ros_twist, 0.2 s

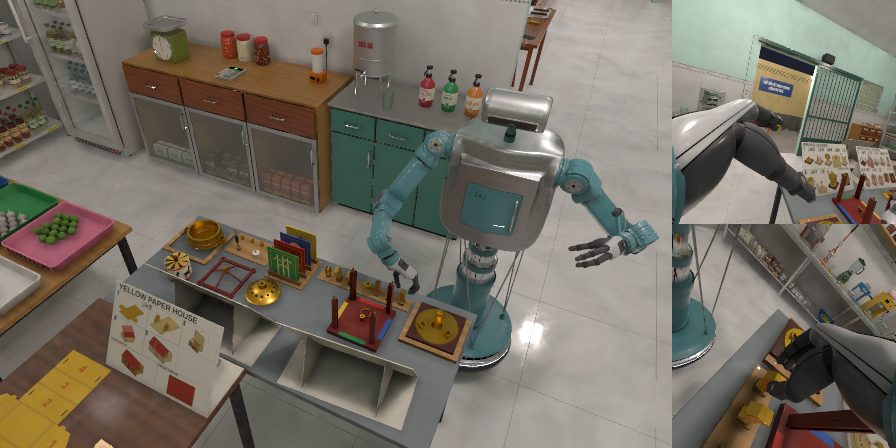R 449 -194 84, -1 0 -100, 0 100 0, 31, tips 15 24 124, 21 70 125, 4 70 125. L 415 292 429, 32 -86 -39, -90 -14 -41, 96, tips 15 12 123, 21 -106 124, 4 -106 125. Base. Camera 1636 136 1404, -68 -35 -64, -45 89 -1

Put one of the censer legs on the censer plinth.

right_twist: {linear: {x: 0.000, y: 0.000, z: -0.059}, angular: {x: 0.00, y: 0.00, z: 0.00}}
right_gripper: {position: 0.022}
right_thumb: {thumb_x: 0.000, thumb_y: 0.010, thumb_z: 0.000}
right_index: {index_x: 0.000, index_y: -0.010, index_z: 0.000}
right_middle: {middle_x: 0.000, middle_y: -0.010, middle_z: 0.000}
left_twist: {linear: {x: 0.000, y: 0.000, z: 0.000}, angular: {x: 0.00, y: 0.00, z: 0.00}}
left_gripper: {position: 0.096}
left_thumb: {thumb_x: 0.000, thumb_y: 0.000, thumb_z: 0.000}
left_index: {index_x: 0.000, index_y: 0.000, index_z: 0.000}
left_middle: {middle_x: 0.000, middle_y: 0.000, middle_z: 0.000}
cmd_vel: {linear: {x: 0.000, y: 0.000}, angular: {z: 0.00}}
